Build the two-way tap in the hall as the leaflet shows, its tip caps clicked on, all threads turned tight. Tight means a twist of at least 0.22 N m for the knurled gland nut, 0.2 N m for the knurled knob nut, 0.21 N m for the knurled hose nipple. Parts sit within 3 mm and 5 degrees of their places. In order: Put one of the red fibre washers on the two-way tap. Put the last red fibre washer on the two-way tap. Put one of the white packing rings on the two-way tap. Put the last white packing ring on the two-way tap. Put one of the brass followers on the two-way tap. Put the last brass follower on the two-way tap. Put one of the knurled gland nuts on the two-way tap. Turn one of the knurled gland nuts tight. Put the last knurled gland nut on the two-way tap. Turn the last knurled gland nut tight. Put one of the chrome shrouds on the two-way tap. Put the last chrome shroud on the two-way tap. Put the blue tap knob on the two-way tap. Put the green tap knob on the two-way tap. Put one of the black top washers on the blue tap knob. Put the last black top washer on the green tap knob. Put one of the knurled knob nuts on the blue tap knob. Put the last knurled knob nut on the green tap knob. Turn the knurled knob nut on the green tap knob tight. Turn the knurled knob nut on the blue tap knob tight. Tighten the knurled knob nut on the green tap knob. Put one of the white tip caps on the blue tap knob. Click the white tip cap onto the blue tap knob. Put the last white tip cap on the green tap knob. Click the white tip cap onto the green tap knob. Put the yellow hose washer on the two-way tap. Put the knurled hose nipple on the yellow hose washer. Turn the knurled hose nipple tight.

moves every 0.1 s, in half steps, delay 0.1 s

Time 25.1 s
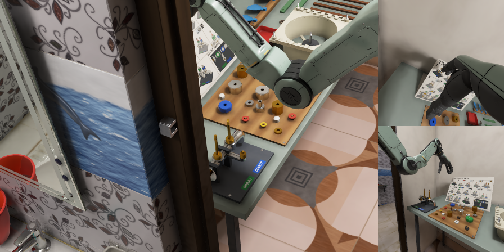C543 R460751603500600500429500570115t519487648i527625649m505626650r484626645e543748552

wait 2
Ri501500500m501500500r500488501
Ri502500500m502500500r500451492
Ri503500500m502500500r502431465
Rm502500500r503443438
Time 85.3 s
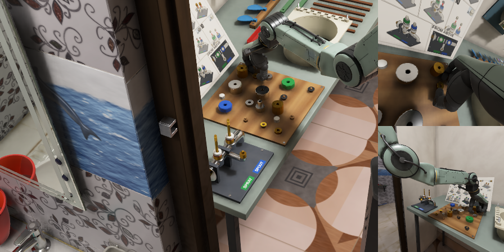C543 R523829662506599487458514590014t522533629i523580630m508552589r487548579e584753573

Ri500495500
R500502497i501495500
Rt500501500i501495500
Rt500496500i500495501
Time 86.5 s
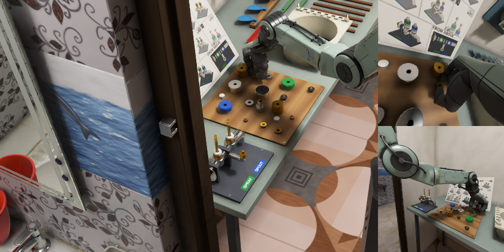C543 R523827661506599487458515589007t522537629i524572630m508553582r487549573e584754573

R495448486r500501499
R491428472500496500500
R485426449499490498500
R478432427499486498500
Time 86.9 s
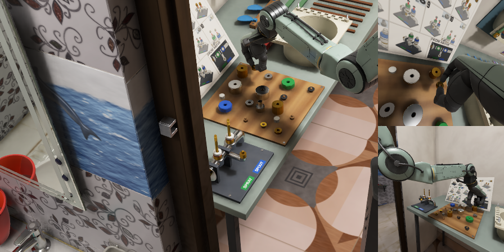C543 R522813655507599487455514588006t522537629i524572630m508552581r487550572e585757567

R475434419500486500500
R474434417497484500500
R474436415497480500500
R473442413497480500500
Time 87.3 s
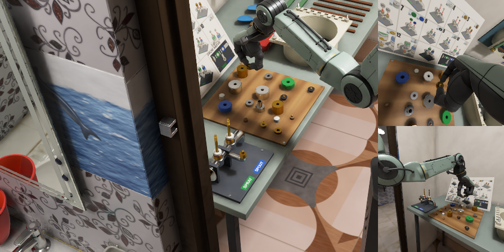C543 R517800639508599489446514583006t522537629i524572630m508552581r487550572e587760560

R472448411497480500500
R471456407497478500500
R469466401497478500500
R470476398499480498500
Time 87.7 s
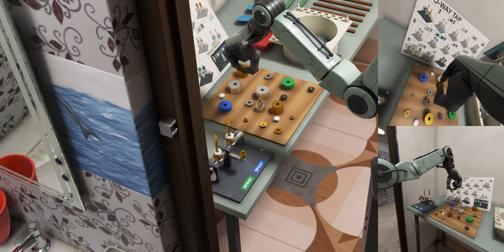C543 R511789619509599490433514573006t522537629i524572630m508552581r487550572e587763553

R470486398499480498500
R468494397497480500500
R467498395497482500500
R468500397497482500500
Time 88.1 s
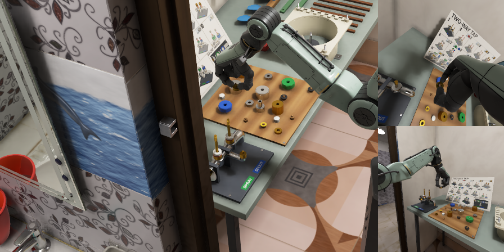C543 R504786596512599492423514563006t522537629i524572630m508552581r487550572e588765545

R469500401498484501500
R472502409498488501500
R481512434497492500500
R489520466
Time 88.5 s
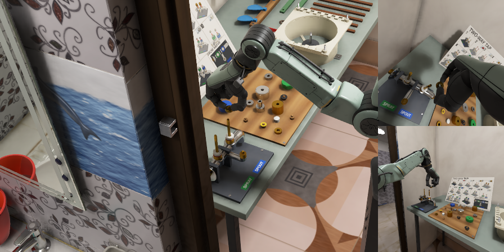C543 R498788574513599493417515554006t522537629i524572630m508552581r487550572e589766537

R495516486498498501500
hold
hold
hold
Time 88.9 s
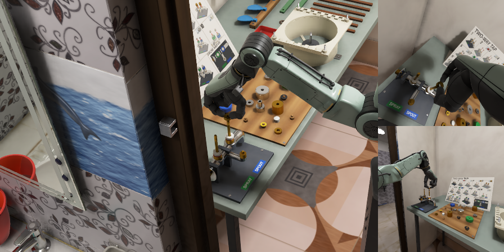C543 R497790572512599493416514553006t522537629i524572630m508552581r487550572e590766537

R500502500
R500504500
R502504499
R502506499
R500506500
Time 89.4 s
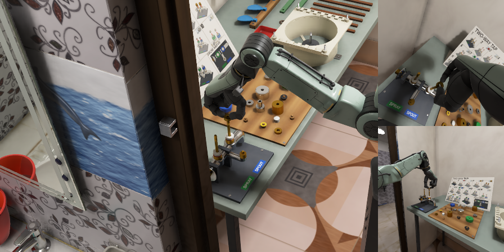C543 R497790572512599492416515553006t522537629i524572630m508552581r487550572e590766536

R500506500
R500504500
hold
hold
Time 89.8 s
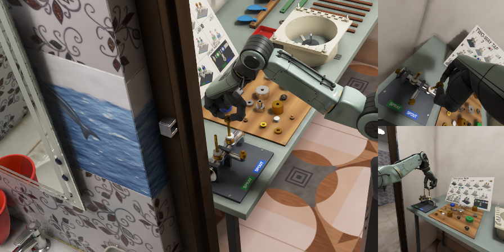C543 R497792572512599492416514553006t522537629i524572630m508552581r487550572e591766536

R500514500
R500530500
R502542499
R500546500
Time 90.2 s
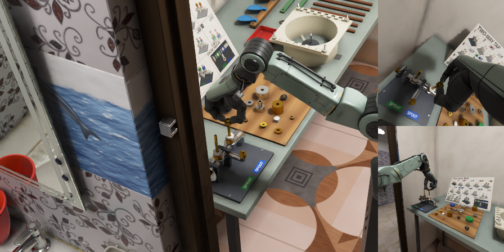C543 R497795572513599492416515553006t522537629i524572630m508552581r487550572e592767536

R500542500
R500532500
R500522500
R500516500
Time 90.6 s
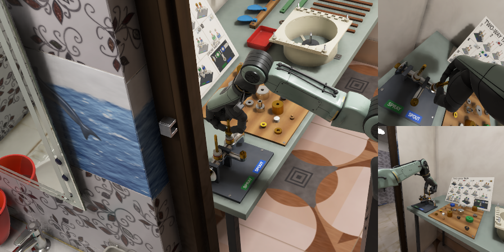C543 R497805572513599492416515553006t522537629i524572630m508552581r487550572e595767535

R500508500
hold
hold
hold
Rt500502499i500498499
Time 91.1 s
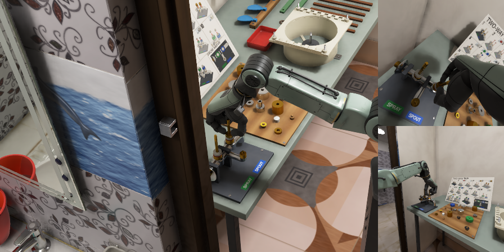C543 R497806572512599492416514553006t522537629i524572630m508552581r487550572e595768535

Rt499500500i500499500
Rt500499500i500501500
hold
Rt501498500i500502500
Rt500496500i499506500m500500503r500499503
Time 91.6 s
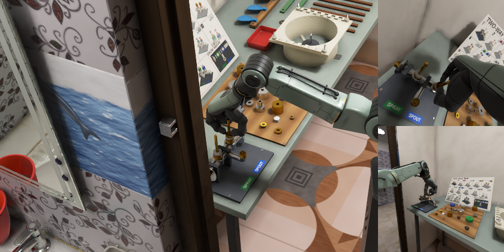C543 R497806572512599492416514553008t522536629i524572630m508552581r487550572e595768535

Rt500495500i499508500m500500506r500499505
Rt500497500m500500506r500499505
Rt501500500m500500504r500499504
Rt500501500m500500502
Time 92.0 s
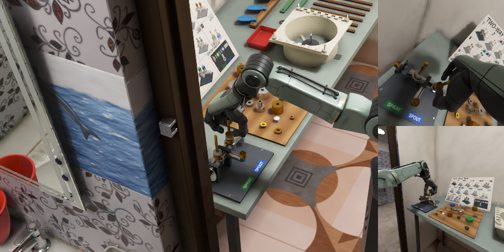C543 R497806572512599492416514553016t522531629i523581631m508552588r487549578e595768535

R500488500
R500470500m500500501r500500501
R501448502
R504426502
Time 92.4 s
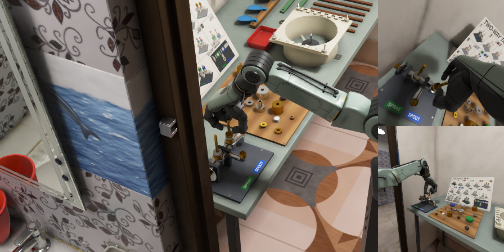C543 R497800572512599492416514553016t522532629i523581631m508552589r487548580e594767535

R518432511499492498500
R543464525499478498500
R559498536500468500500
R562526536500466500500
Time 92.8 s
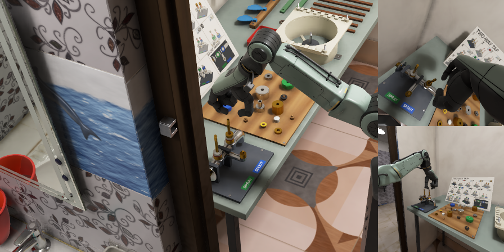C543 R503791576513599494411514543016t522532629i523581631m508552589r487548580e593767537

R558540534499464498500
R553544531499464498500
R550544530500464500500
R551544529502464499500
